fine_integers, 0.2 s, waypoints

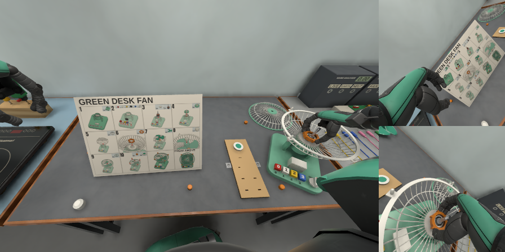R 293 -583 145, -1 1 -100, 99 -15 -1, 42, tips 15 17 124, 24 74 125, 7 73 126, -10 43 56, -22 42 51. L 417 221 340, 0 0 -100, -82 57 0, 26, tips 15 -27 124, 24 -67 125, 6 -67 125, -10 -40 66, -21 -39 59. Base. Camera 120 -24 529, 65 -23 -72, -30 -95 3
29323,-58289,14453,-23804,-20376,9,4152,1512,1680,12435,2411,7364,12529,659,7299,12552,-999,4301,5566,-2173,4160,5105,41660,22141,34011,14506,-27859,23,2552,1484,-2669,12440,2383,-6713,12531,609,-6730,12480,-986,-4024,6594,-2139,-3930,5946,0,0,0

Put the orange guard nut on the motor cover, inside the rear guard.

29294,-58518,14543,-26017,-17435,-14,2765,1325,3413,12131,2385,6572,12431,518,6251,12231,-1010,4324,5525,-2097,4073,5181,41688,22002,33998,14504,-27860,17,2542,1496,-2649,12443,2376,-6712,12479,606,-6688,12446,-989,-4022,6599,-2103,-3951,5878,-13,-10,-2
